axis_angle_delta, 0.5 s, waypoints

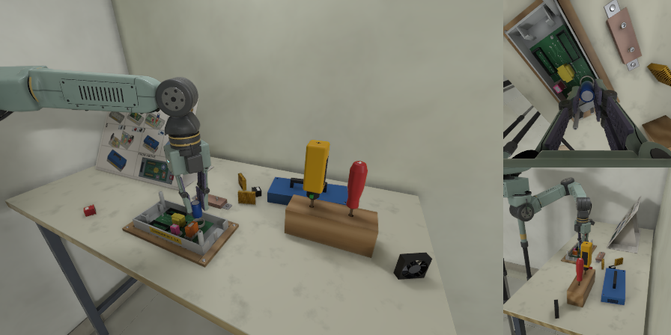R 611 0 877, 0 0 -100, 87 -49 0, 23. Base. Camera 274 -333 1182, 80 42 -43, 46 -89 -3

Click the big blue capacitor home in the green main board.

position: 0.0 0.1 -3.3; rotation: -0.02 -0.15 -0.99 0.5; gripper: 0.0
base: 0.0 0.0 0.0
